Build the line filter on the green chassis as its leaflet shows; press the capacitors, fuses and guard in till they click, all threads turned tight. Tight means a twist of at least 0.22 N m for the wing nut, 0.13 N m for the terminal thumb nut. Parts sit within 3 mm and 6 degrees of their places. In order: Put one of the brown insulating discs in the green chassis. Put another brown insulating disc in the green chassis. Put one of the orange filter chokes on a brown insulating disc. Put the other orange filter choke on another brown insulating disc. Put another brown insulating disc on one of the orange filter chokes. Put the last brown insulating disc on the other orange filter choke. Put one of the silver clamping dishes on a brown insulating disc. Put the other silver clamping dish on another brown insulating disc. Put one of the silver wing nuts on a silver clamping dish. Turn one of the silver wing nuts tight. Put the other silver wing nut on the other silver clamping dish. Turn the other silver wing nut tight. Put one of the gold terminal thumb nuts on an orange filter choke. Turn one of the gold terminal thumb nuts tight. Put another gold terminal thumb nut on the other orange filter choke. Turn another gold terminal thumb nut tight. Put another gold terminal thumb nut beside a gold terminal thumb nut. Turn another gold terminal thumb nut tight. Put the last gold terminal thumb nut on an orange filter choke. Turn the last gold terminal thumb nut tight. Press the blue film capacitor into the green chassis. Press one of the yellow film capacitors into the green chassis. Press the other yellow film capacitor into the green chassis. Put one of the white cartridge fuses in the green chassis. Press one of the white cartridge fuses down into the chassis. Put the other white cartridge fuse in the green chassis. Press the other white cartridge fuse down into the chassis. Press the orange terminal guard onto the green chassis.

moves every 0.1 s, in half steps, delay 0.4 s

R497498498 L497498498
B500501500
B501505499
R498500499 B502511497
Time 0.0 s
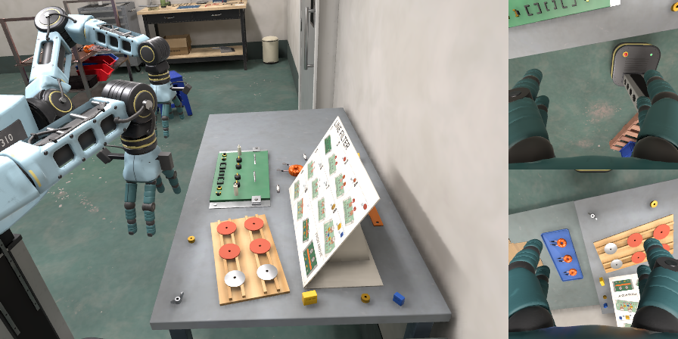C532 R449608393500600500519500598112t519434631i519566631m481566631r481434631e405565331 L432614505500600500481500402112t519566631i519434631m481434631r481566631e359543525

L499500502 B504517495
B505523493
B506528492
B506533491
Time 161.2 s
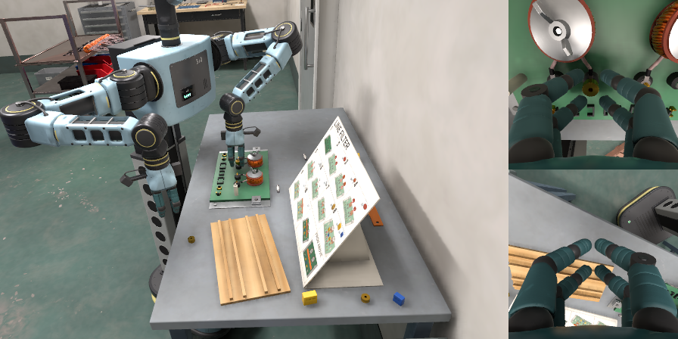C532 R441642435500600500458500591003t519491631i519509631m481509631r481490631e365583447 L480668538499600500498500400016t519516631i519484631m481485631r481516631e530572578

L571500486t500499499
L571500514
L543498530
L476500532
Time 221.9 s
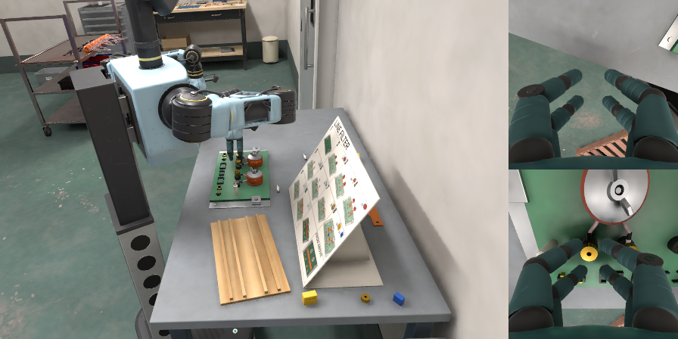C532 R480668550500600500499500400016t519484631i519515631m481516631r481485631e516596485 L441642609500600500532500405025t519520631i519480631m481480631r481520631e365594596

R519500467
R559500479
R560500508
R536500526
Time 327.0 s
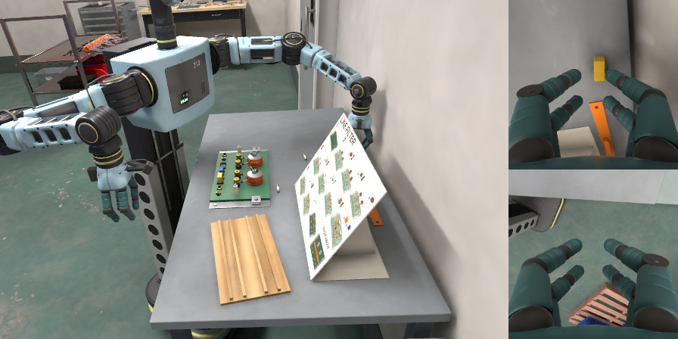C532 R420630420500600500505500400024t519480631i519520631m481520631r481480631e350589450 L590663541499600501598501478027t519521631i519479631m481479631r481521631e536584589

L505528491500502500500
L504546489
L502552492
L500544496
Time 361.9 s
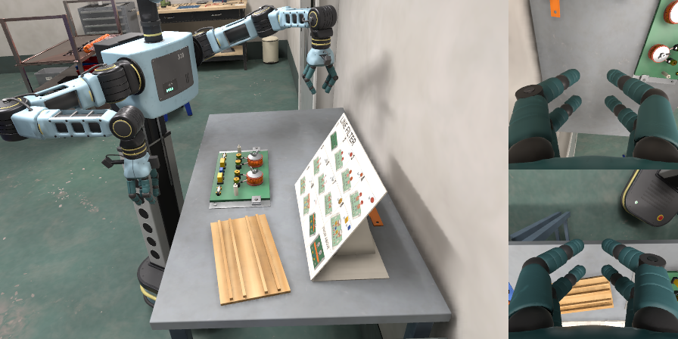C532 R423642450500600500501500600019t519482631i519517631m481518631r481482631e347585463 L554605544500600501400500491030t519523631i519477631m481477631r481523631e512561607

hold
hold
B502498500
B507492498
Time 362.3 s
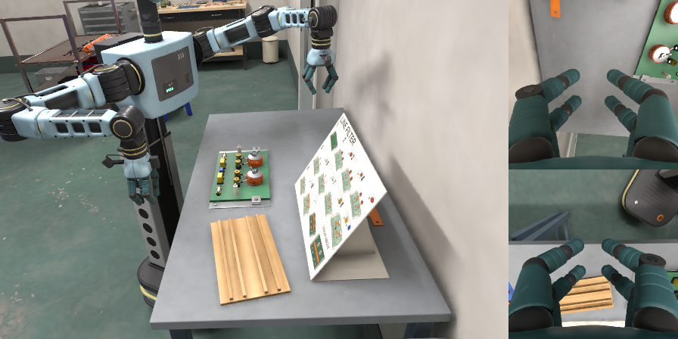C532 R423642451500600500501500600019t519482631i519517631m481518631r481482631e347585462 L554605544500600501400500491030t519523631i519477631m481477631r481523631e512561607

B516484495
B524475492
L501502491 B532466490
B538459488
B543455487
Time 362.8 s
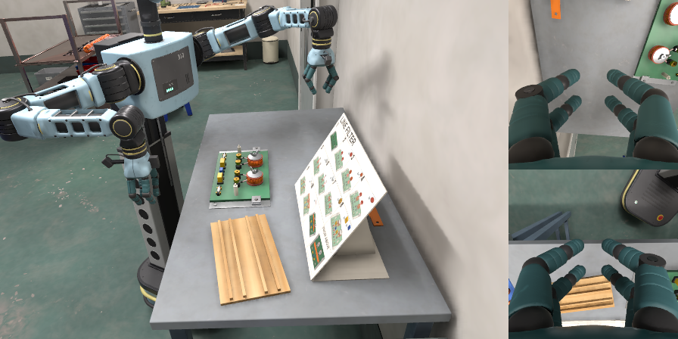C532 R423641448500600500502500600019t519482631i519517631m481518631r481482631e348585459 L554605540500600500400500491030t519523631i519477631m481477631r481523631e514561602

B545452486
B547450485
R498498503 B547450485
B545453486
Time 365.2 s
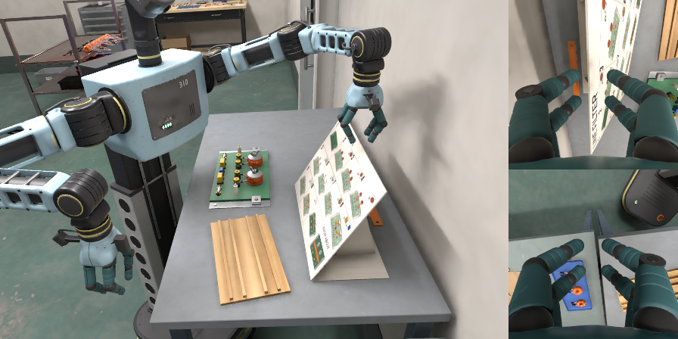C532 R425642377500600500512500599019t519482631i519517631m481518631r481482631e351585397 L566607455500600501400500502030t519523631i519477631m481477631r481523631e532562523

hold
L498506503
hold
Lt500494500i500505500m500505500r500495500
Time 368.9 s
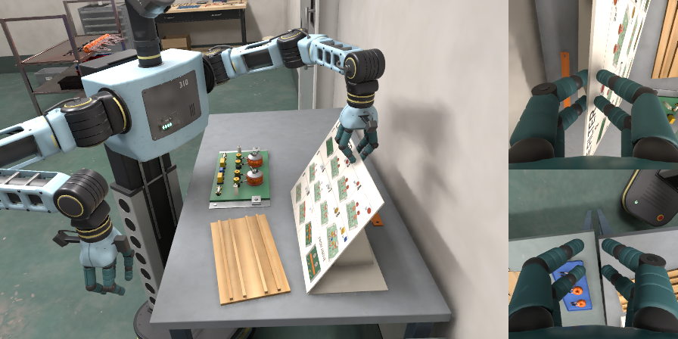C532 R425642377500600500512500599019t519482631i519517631m481518631r481482631e351585397 L560615445500600500400500491002t519511630i519492631m481491631r481509631e530565515

hold
hold
Li500502499m500504498r500498499
Lt500499500i500501500m500501500r500499500
Lt500501500i500499500m500499500r500501500
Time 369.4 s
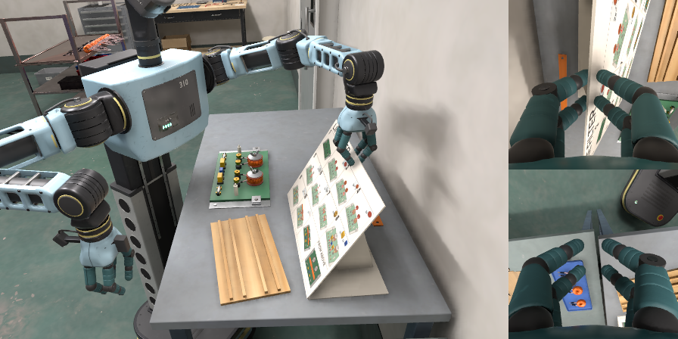C532 R425642377500600500512500599019t519482631i519517631m481518631r481482631e351585397 L559615443500600500400500490002t519511630i519493631m481491631r481509631e530565514

Lt500504500i500497500m500497500r500503500
Lt500506500i500495500m500495500r500506500
Lt500508500i500488499m500490499r500511500
Lt500505501i500489500m500490499r500509500
Li500493500m500494500
Li500498500m500499500
L501490503
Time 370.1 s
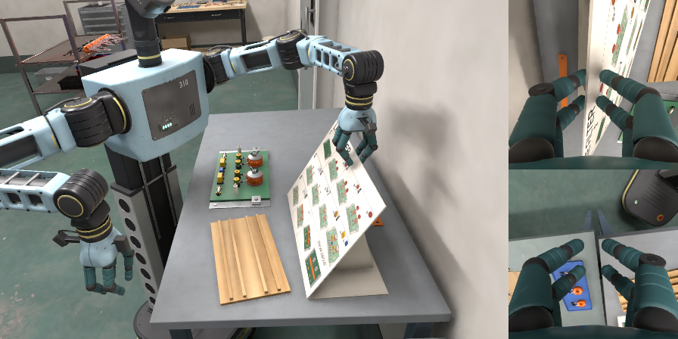C532 R425642377500600500512500599019t519482631i519517631m481518631r481482631e351585397 L559615443500600500400500490015t519517630i519486631m481484631r481514631e530565514

L498478503
L498462503
L499450506t500499500m500501500r500499500
L503442511i500501500m500502500
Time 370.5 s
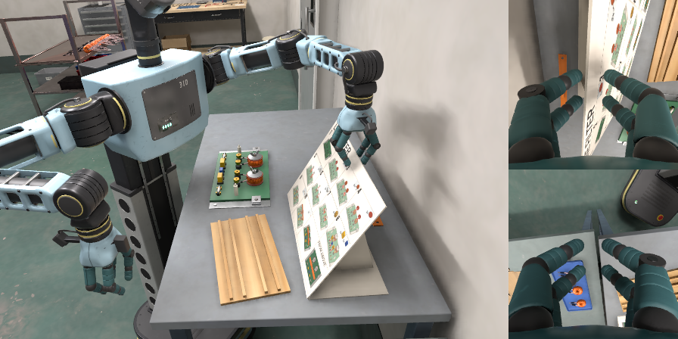C532 R425642377500600500512500599019t519482631i519517631m481518631r481482631e351585397 L559614443500600500401500490024t519520631i519480631m481479631r481520631e530565514

L511438525500502500500
L535448562500504500500m500501500
L558460603500506500500
L576478635500508500500
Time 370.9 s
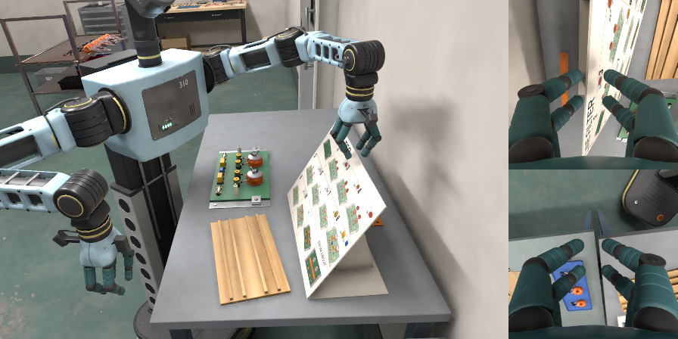C532 R425642377500600500512500599019t519482631i519517631m481518631r481482631e351585397 L559607444500600500400500490023t519519631i519480631m481480631r481520631e528562513

L584490649500510500500e524498602
L585502652500510500500
L582518645500510500500
L569556624502508501500
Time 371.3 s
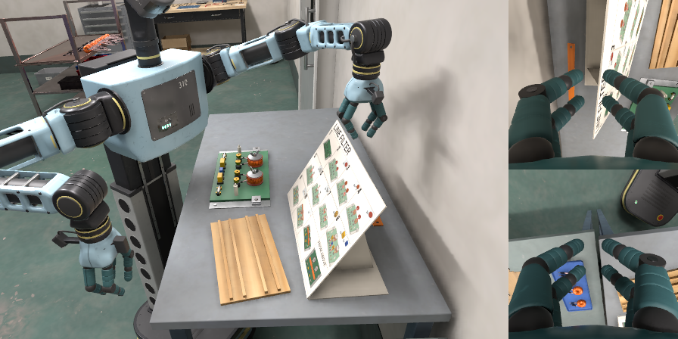C532 R425642377500600501512499599019t519482631i519517631m481518631r481482631e351585397 L567599457500600500400500493022t519519631i519481631m481481631r481519631e531560524

L553600596502506501500
L532640560
L516660532
L504668514e510558515
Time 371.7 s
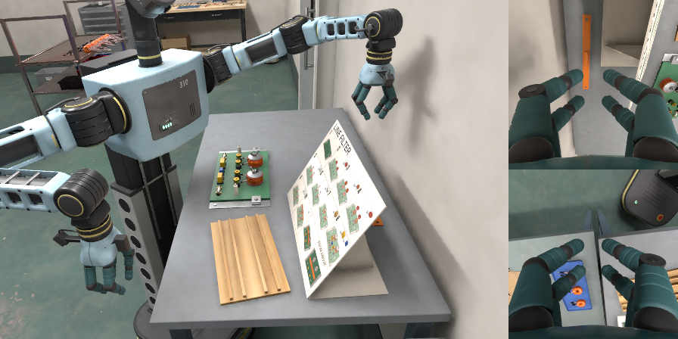C532 R425642377500600500512499599019t519482631i519517631m481518631r481482631e351585397 L582602481500600499400500499022t519519631i519481631m481481631r481519631e534562541

L500668504
L497666501
L497660501498502499500
L496636502
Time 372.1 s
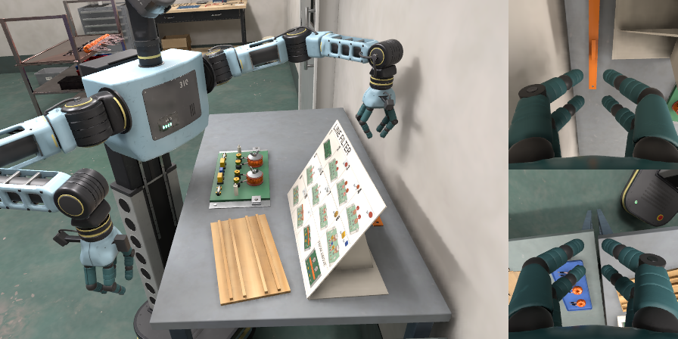C532 R426642377500600500512500599019t519482631i519517631m481518631r481482631e351585397 L586628489499600500400499500022t519519631i519481631m481481631r481519631e536572547

L497602501
L497558501
hold
L497506501
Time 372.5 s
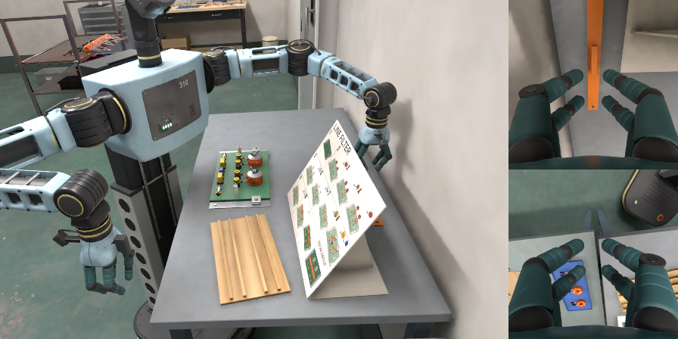C532 R426642377500600500512500599019t519482631i519517631m481518631r481482631e351585397 L586655489499600500400499501022t519519631i519481631m481481631r481519631e537582545

hold
hold
hold
hold
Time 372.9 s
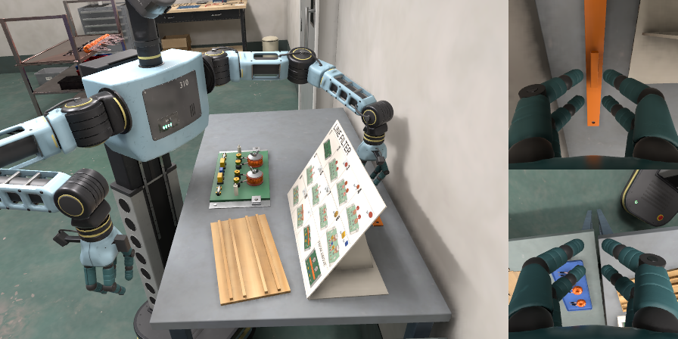C532 R425642377500600500512500599019t519482631i519517631m481518631r481482631e351585397 L586663489500600500400500501022t519519631i519481631m481481631r481519631e537586544

L498498499
hold
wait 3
L497516501
L496534500
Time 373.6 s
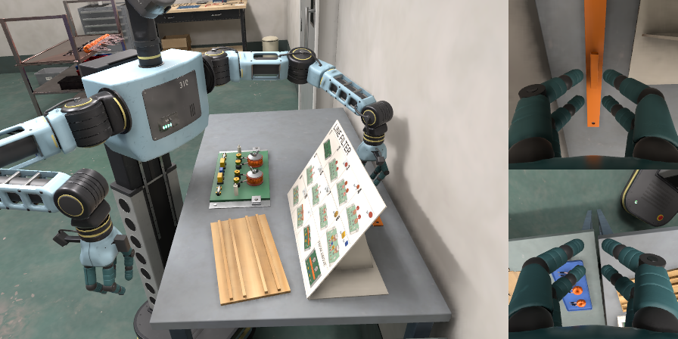C532 R425642377500600500512500599019t519482631i519517631m481518631r481482631e351585397 L586663489500600500400500501022t519519631i519481631m481481631r481519631e537586544

L496554500
L496560500
L497552501
L497536501
hold
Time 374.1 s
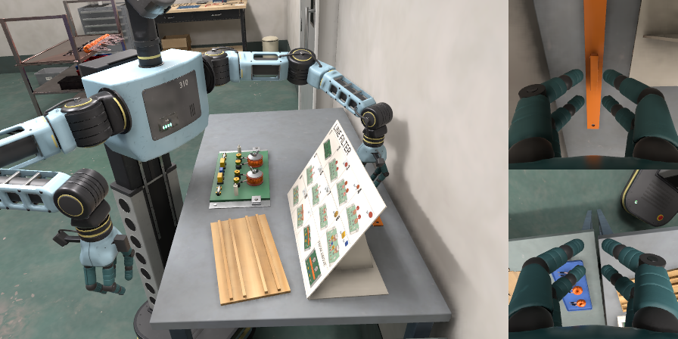C532 R425642377500600500512500599019t519482631i519517631m481518631r481482631e351585397 L586666489500600500400500501022t519519631i519481631m481481631r481519631e537588543

L499506502
hold
Lt500495500i500504500m500505500r500495500
hold
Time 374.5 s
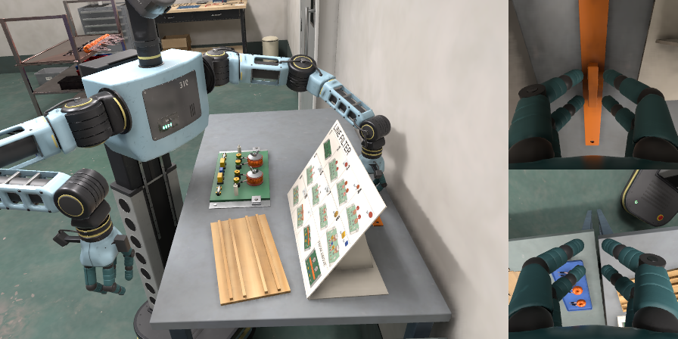C532 R426642377500600500512500599019t519482631i519517631m481518631r481482631e351585397 L585675488499600500400499501022t519519631i519481631m481481631r481519631e537592541

Lt500494500i500504500m500505500r500495500
Lt500495500i500504500m500505500r500495500
Lt500496500i500504500m500505500r500495500
Lt500499500i500504500m500500499
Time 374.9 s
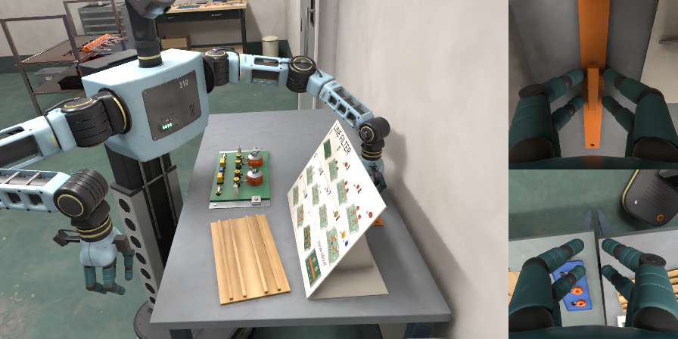C532 R425642377500600500512500599019t519482631i519517631m481518631r481482631e351585397 L586675488500600500400500501018t519516631i519483631m481483631r481517631e537592541

Lt500494498i500506498m500508497r500494498
Lt500485493i500519491m500521490r500481490
Lt500479488i500529483m500531483r500471482
Lt500480489i500528484m500529484r500472484
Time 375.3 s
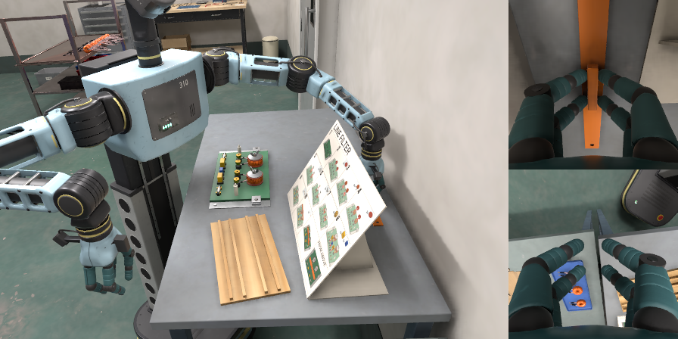C532 R425642377500600500512500599019t519482631i519517631m481518631r481482631e351585397 L585675488500600500400500501010t519512632i519486631m481486631r481512632e537592541

Lt500480490i500527485r500473485
Li500528484r500473484
Lt500480489m500530483r500472483
hold
L499498502
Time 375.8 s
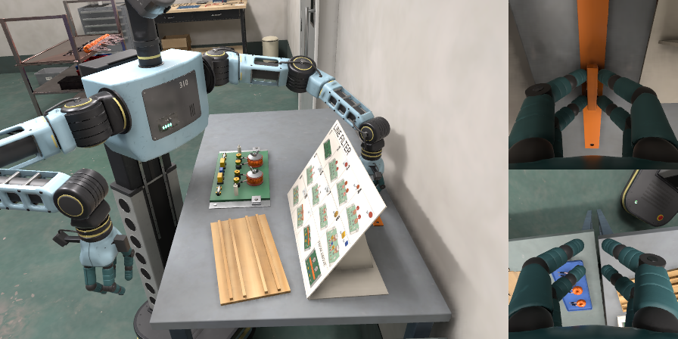C532 R425642377500600500512500599019t519482631i519517631m481518631r481482631e351585397 L585675488500600500400500501010t519512631i519486631m481486631r481512631e537592541

L499484502t500479489i500529483m500531483
L499466502i500530482m500531482r500471482
L499436502
L498416503e503458518
L499418502e501456514
L498436503e502466508
L499462502e502482501
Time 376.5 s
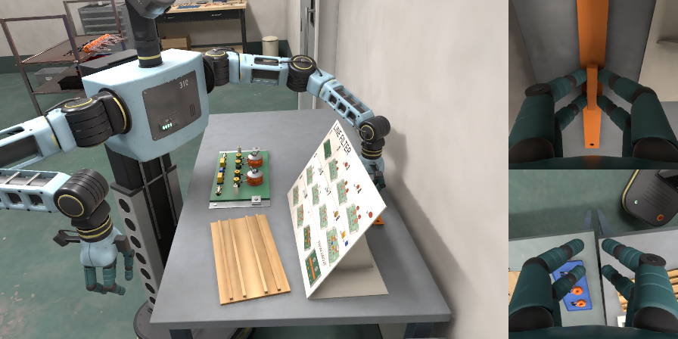C532 R426642377500600500512500599019t519482631i519517631m481518631r481482631e351585397 L586672488500600500400500501010t519512631i519486631m481486631r481512631e537589542

Le502494497
hold
hold
hold
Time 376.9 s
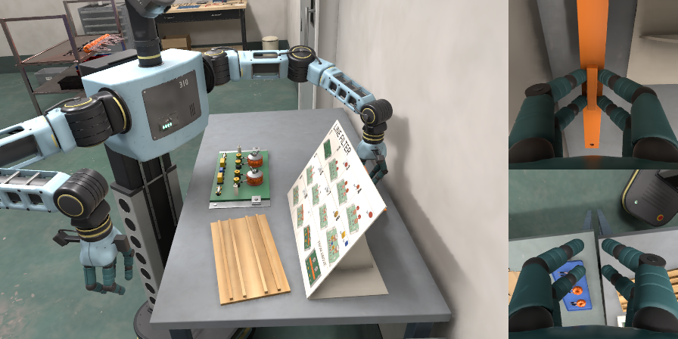C532 R425642377500600500512500599019t519482631i519517631m481518631r481482631e351586397 L586659488500600500400500501010t519512631i519486631m481486631r481512631e537583545

B499501501
B495504509
B487511525
B477519543
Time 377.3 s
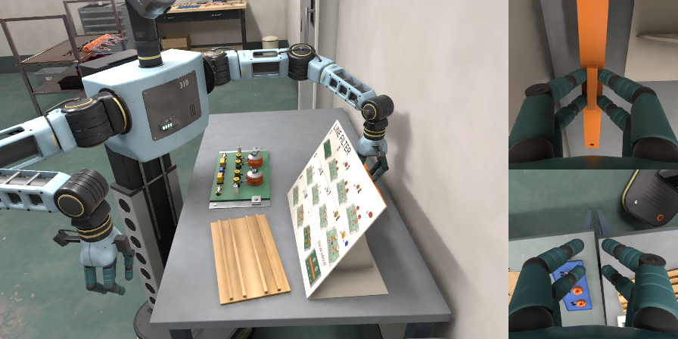C532 R426642377500600500512500599019t519482631i519517631m481518631r481482631e351586397 L586658488500600500400500501010t519512631i519486631m481486631r481512631e537583545

B469526557
B464530565
B462531569
B464529566
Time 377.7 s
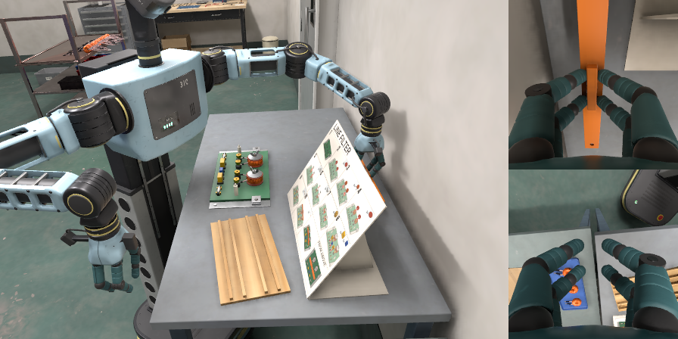C532 R432643382500600501506499600019t519482631i519517631m481518631r481482631e356586399 L585658504500600501400500495010t519512631i519486631m481486631r481512631e533583559

B469526558
B476520544
B485512527
hold
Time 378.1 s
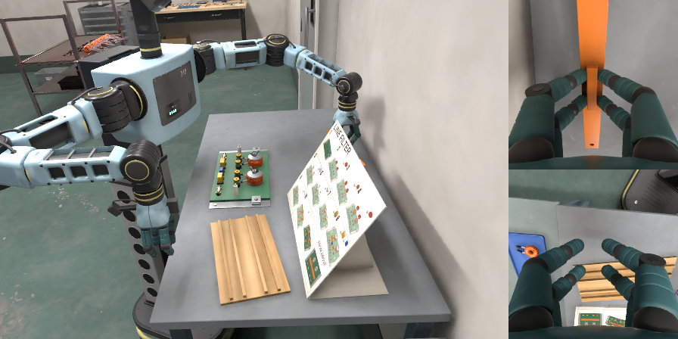C532 R448642407500600500487500599019t519482631i519517631m481518631r481482631e371586407 L575658555500600499403500476010t519512631i519486631m481486631r481512631e514583597

hold
hold
hold
hold
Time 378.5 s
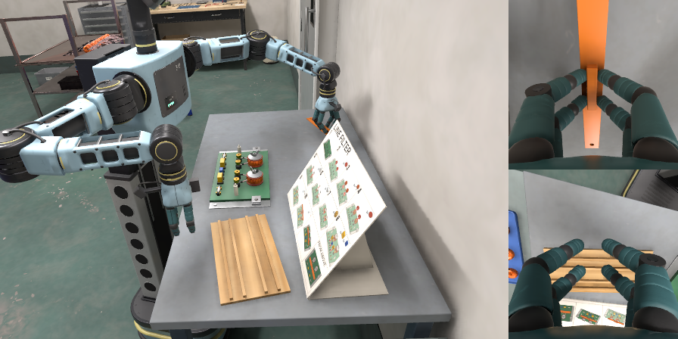C532 R454642419500600500478500598019t519482631i519517631m481518631r481482631e378586411 L567658578500600499405500467010t519512631i519486631m481486631r481512631e503583613

hold
hold
hold
hold
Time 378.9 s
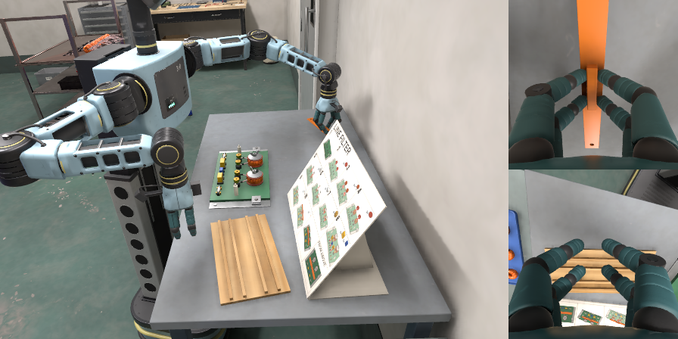C532 R454642417500600501478499598019t519482631i519517631m481518631r481482631e377586411 L568658576500600500405500468010t519512631i519486631m481486631r481512631e503583613

hold
hold
hold
L477498491500502500500
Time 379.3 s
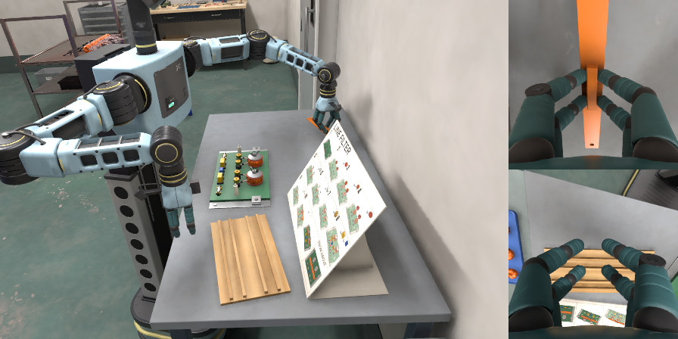C532 R454642417500600500478500598019t519482631i519517631m481518631r481482631e377586411 L568658576500600500405500468010t519512631i519486631m481486631r481512631e503583613

L456496476500504500500
L419494457500508500500
L389492440500512500500
L366492428500514500500
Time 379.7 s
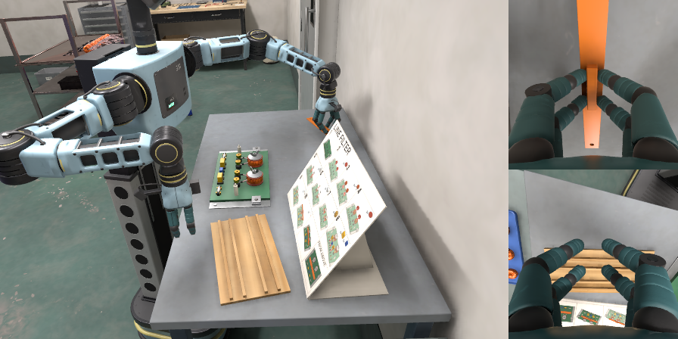C532 R454642417500600500478500598019t519482631i519517631m481518631r481482631e377586411 L567658576500600500405500468010t519512631i519486631m481486631r481512631e503583613

L357492423499516502500
L356492422499516502500
L356492422498516503500e499490502
L356492422499516502500e506486490
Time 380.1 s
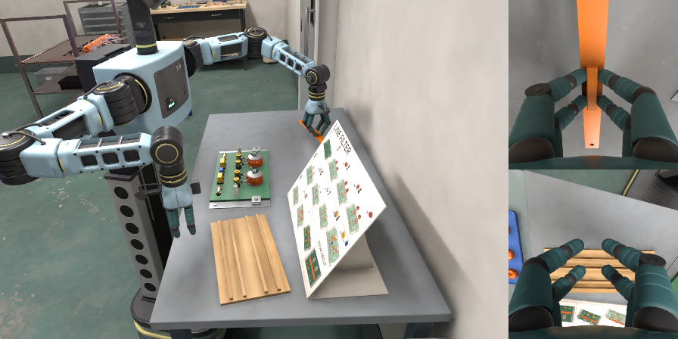C532 R454642417500600500478500598019t519482631i519517631m481518631r481482631e377586411 L551657567501600500404501474010t519512631i519486631m481486631r481512631e500580620

L354492421498516503500e514486471
L354492421499516502500
L354492421499516502500
L354492421499516502500
